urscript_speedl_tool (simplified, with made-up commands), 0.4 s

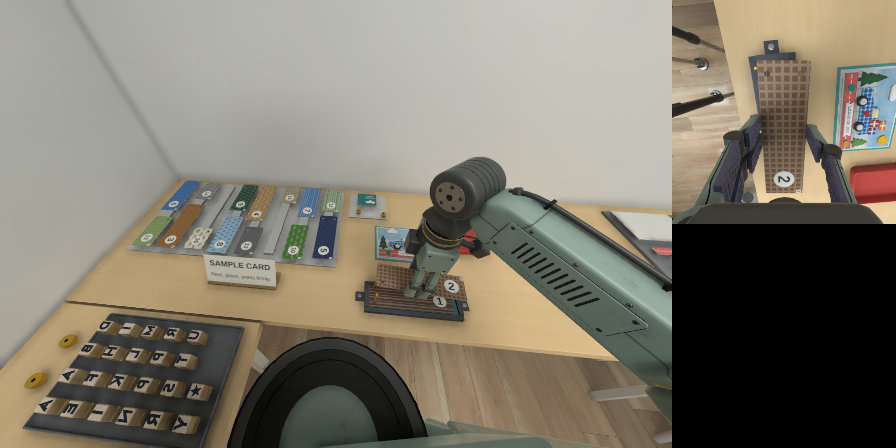R 173 436 240, -1 100 1, 19 -1 98, 55. Base. Head -4 48. Camera 1334, 0 74 67, 100 0 0

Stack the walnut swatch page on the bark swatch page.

speedl(in_tool([-0.043, -0.017, 0.031, 0.00, 0.01, -0.17]), a=5)
rq_move(153)
set_base([0.000, 0.000, 0.000])
set_head([0.00, 0.00])
